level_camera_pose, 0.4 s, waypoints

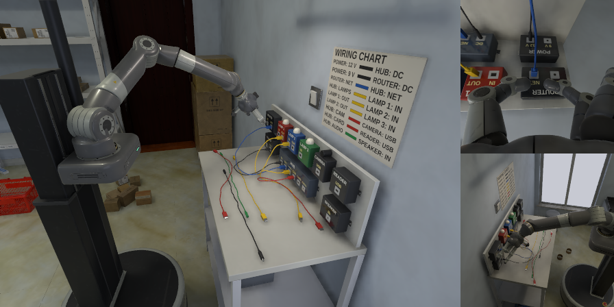R 164 454 1292, 59 78 21, -25 -7 96, 23, tips 0 -24 158, 30 125 156, 0 22 160, -30 125 157. Camera 671, 0 45 89, 100 1 0
R541614573559578521475493596023t500500500i500500500m500500500r500500500

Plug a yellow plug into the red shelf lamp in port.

R534611539542590506513488598023i500499500
